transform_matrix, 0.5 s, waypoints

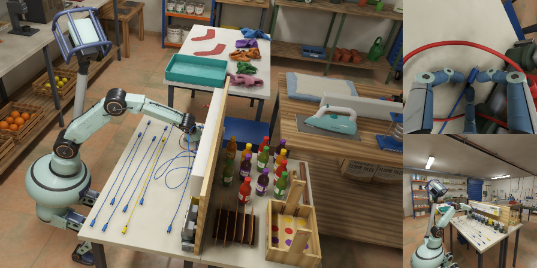R 603 251 8, 15 54 -83, 94 17 28, 25, tips 0 -20 132, 18 10 133, -18 10 133. Base. Camera 792 -1214 1165, -9 79 -60, 98 17 8
matrix: -0.294 0.945 0.145 0.603 0.824 0.174 0.540 0.251 0.485 0.278 -0.829 0.008; gripper: 0.025; thumb: 0.000 -0.020 0.132; index: 0.018 0.010 0.133; middle: -0.018 0.010 0.133
base: 0.000 0.000 0.000

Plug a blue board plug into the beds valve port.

matrix: -0.363 0.927 0.098 0.599 0.796 0.254 0.549 0.250 0.484 0.278 -0.830 0.004; gripper: 0.026; thumb: 0.000 -0.021 0.133; index: 0.018 0.010 0.132; middle: -0.018 0.011 0.132
